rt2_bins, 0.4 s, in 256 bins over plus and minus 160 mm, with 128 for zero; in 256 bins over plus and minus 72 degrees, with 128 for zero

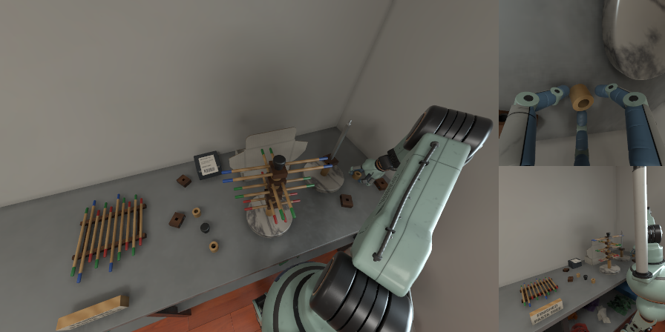R 350 -535 25, 37 -5 -93, 92 -11 38, 45, tips 0 -30 146, 27 16 146, -26 15 146. Base. Head -22 50. Camera 39 181 766, 59 -24 -77, -38 -93 0

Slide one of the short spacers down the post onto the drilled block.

0 128 128 128 128 128 128 190 128 132 128 125 126 128 132 126 128 128 128 128 128 128
